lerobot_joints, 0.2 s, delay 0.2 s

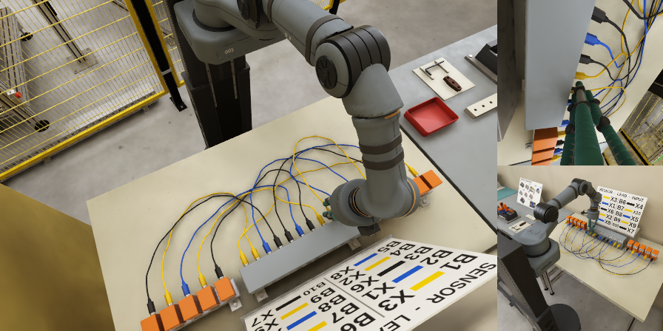R joints -21 21 73 63 -18 69 12, 605 55 934, -25 1 -97, -51 -85 12, 19. Torso joints 936. Base. Camera 730 -228 1683, -42 17 -89, 44 90 -4
{"j1.pos": -21.0, "j2.pos": 21.5, "j3.pos": 72.9, "j4.pos": 63.2, "j5.pos": -18.3, "j6.pos": 68.6, "j7.pos": 12.1, "grip.pos": 15, "t1.pos": 935.8, "forward.pos": 0.0, "left.pos": 0.0, "turn_left.pos": 0.0}

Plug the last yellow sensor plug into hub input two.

{"j1.pos": -21.2, "j2.pos": 21.7, "j3.pos": 72.6, "j4.pos": 63.9, "j5.pos": -18.3, "j6.pos": 68.2, "j7.pos": 12.2, "grip.pos": 26, "t1.pos": 935.8, "forward.pos": 0.0, "left.pos": -0.1, "turn_left.pos": 0.0}
